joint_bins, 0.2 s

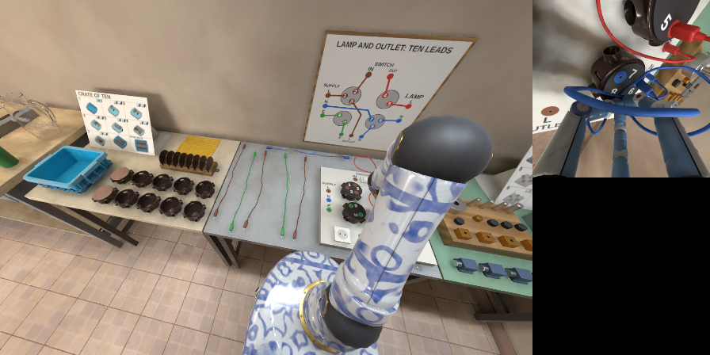R joints 3 24 -16 127 -62 33 127, 401 -262 89, 0 -61 -79, 1 -79 61, 4, tips 0 -5 142, 11 5 146, -12 5 145. Torso joints 518. Base. Head 12 52. Camera 13 168 716, 61 12 -78, 20 -98 0

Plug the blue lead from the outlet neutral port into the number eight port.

128 126 128 129 129 129 127 34 128 117 132 143 136 134 114 136 134 128 128 128 128 128 128
